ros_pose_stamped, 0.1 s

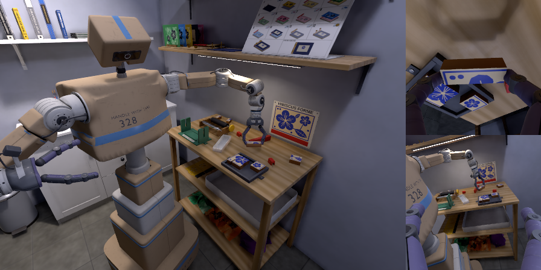R 263 -319 336, 20 98 -7, 95 -22 -24, 126, tips 0 -74 146, 0 74 147. L 462 460 84, 14 -20 -97, 82 57 0, 76, tips 0 47 146, 0 -46 146. Base. Camera 787 -484 634, -52 72 -46, 81 58 -1
right_pose: {position: {x: 0.2630, y: -0.3192, z: 0.3356}, orientation: {x: -0.620, y: -0.388, z: -0.472, w: 0.492}}
right_gripper: {position: 0.1261}
right_thumb: {thumb_x: 0.0000, thumb_y: -0.0744, thumb_z: 0.1461}
right_index: {index_x: 0.0000, index_y: 0.0736, index_z: 0.1467}
left_pose: {position: {x: 0.4624, y: 0.4603, z: 0.0837}, orientation: {x: 0.462, y: 0.879, z: -0.057, w: 0.107}}
left_gripper: {position: 0.0762}
left_thumb: {thumb_x: 0.0000, thumb_y: 0.0472, thumb_z: 0.1459}
left_index: {index_x: 0.0000, index_y: -0.0456, index_z: 0.1464}
base: {forward: 0.0000, left: 0.0000, turn_left: 0.000}

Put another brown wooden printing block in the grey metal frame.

right_pose: {position: {x: 0.2631, y: -0.3198, z: 0.3353}, orientation: {x: -0.620, y: -0.387, z: -0.471, w: 0.493}}
left_pose: {position: {x: 0.4614, y: 0.4204, z: 0.0844}, orientation: {x: 0.634, y: 0.763, z: -0.079, w: 0.092}}
left_gripper: {position: 0.0617}
left_thumb: {thumb_x: 0.0000, thumb_y: 0.0082, thumb_z: 0.1371}
left_index: {index_x: 0.0000, index_y: 0.0084, index_z: 0.1275}
base: {forward: -0.0001, left: 0.0000, turn_left: 0.000}
